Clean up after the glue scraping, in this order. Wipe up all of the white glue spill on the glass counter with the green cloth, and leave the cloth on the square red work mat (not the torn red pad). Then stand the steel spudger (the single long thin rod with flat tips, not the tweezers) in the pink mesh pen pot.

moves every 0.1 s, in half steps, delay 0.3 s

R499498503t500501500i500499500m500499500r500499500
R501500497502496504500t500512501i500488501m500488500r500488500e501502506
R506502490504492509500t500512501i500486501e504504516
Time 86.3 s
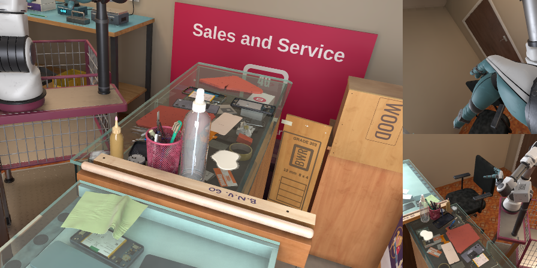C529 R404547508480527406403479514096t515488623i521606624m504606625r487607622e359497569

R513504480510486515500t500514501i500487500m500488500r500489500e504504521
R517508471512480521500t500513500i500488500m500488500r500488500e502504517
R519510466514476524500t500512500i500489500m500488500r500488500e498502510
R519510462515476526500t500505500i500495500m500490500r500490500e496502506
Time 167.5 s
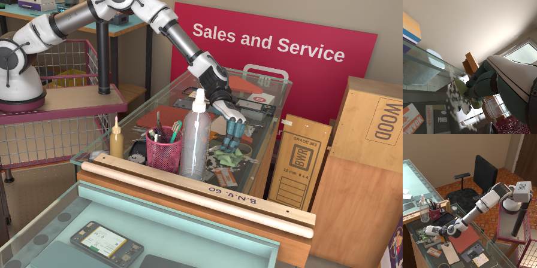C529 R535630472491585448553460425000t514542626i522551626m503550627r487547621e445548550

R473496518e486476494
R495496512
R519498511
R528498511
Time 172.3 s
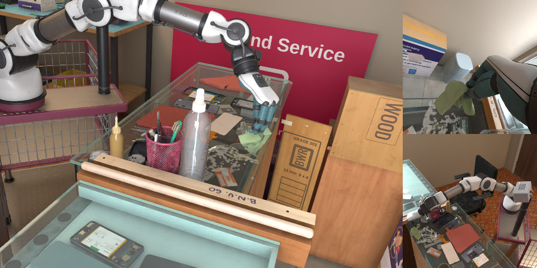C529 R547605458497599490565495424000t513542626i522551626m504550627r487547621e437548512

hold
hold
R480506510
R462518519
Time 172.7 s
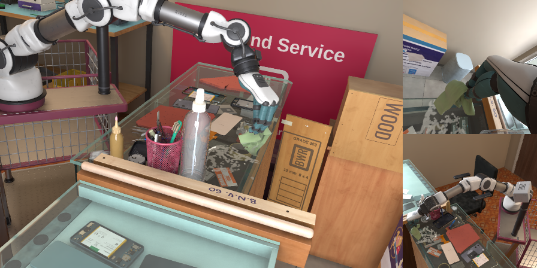C529 R547605458497599490565495424000t513542626i522551626m504550627r487547621e437548512

R452524524
R452528524
R460530518
R469532509
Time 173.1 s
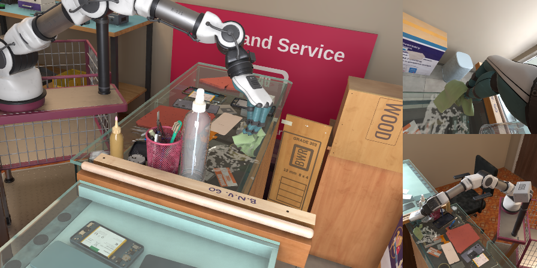C529 R541608461497599490565495424000t513542626i522551626m504550627r487547621e433540514

R480536501
R488534495
R494536492
R496532491
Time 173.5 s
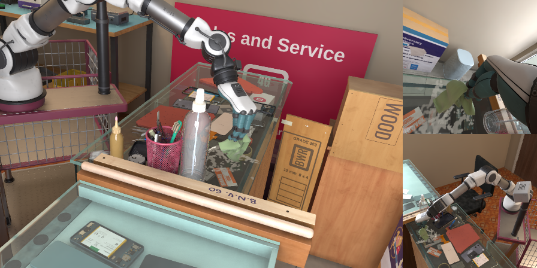C529 R535616463497599490565495424000t513542626i522551626m504550627r487547621e430535516

R496532491
R496534491
R496534493
R496528493
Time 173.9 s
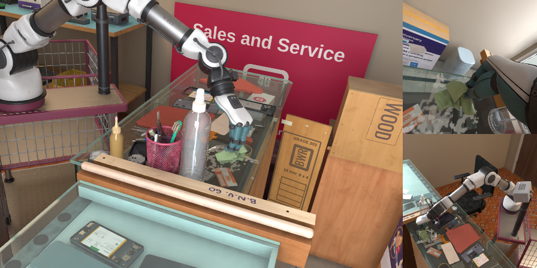C529 R534624461497599490565495424000t513542626i522551626m504550627r487547621e431538515

R497518495
hold
hold
hold
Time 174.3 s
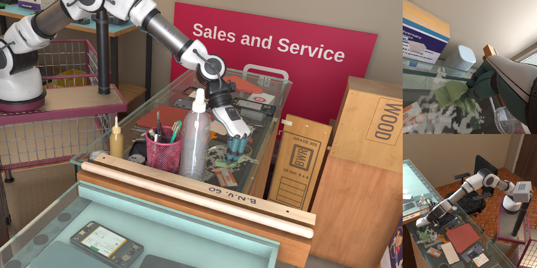C529 R533630459497599491565495424000t513542626i522551626m504550627r487547621e433540515

hold
hold
Rt502510497i499495498m500497498r500503501
Rt502495500i500509501m500511500r499511501
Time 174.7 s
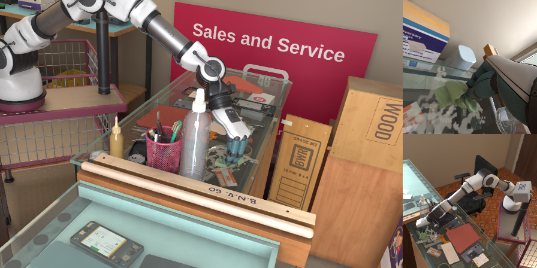C529 R533630459497599490565495424000t513542626i522551626m504550627r487547621e433540515

Rt502480500i500524501m500524500r499527502
Rt503477499i500529500m501530500r500528501
Rt501478499i499522498m501519499r501518499
Rm500509498r501508498
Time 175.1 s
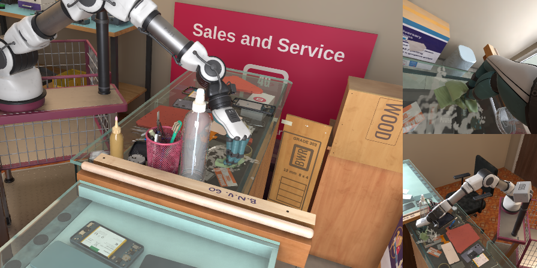C529 R533630459497599490565495424009t515536626i522558628m503561627r486559623e433540515

Rr500505499
Rm500501499
Rr500502500
hold
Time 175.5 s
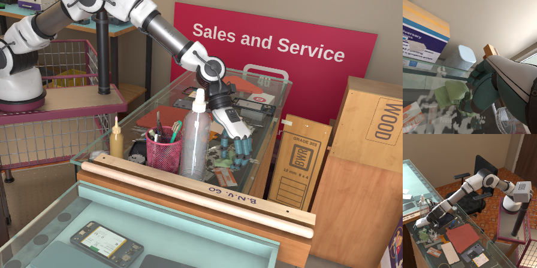C529 R533630459497599490565495424051t515515625i521580626m504580625r487579622e433540515

hold
hold
hold
hold
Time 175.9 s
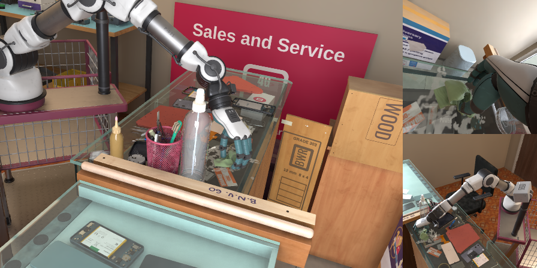C529 R533630459497599490565495424052t516514625i521580626m504581625r487581622e433540515

hold
hold
hold
hold
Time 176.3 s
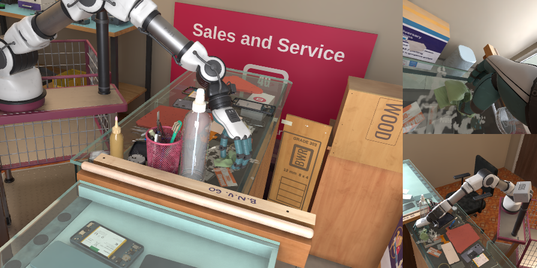C529 R533630459497599490565495424052t516514625i521580626m504581625r487581622e433540515

R499494503
R498488501
R498484501e493496490
R498482501
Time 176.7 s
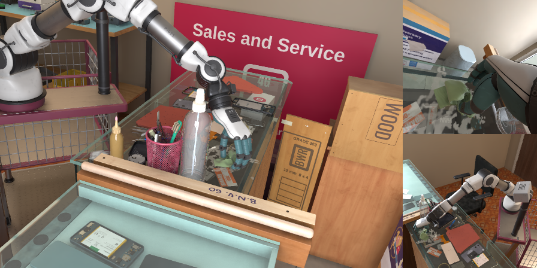C529 R533630459497599490565495424052t516514625i521580626m504581625r487581622e433540515

R498478501
R500470500
R498460496
R500452496
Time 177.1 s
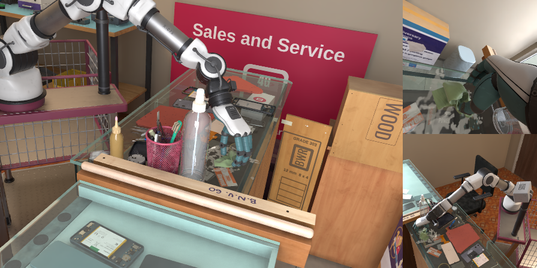C529 R533627459497599490565495424052t515514625i521580626m504581625r487581622e432539514

R500448496
R500452496
R498462496
hold
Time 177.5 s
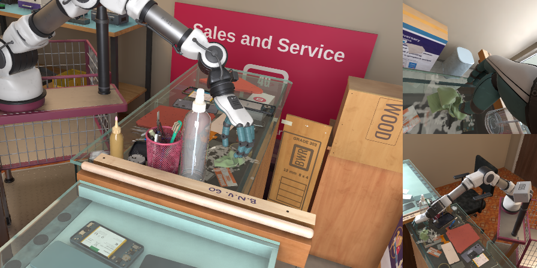C529 R534618458497599490565495424052t515514625i521580626m504581625r487581622e430537513

R498492501
hold
hold
R487514504t500503499i500498499r500497500
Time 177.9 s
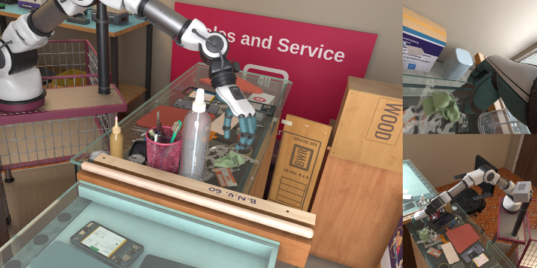C529 R534614457497599491565495424052t515514625i521580626m504581625r487581622e429536512

R474530506t500509499i500495499m500498500
R466540508t500503499i500498500m500499500
R466540508t500508499i500495500m500497500
R472538507t499497500i500501500
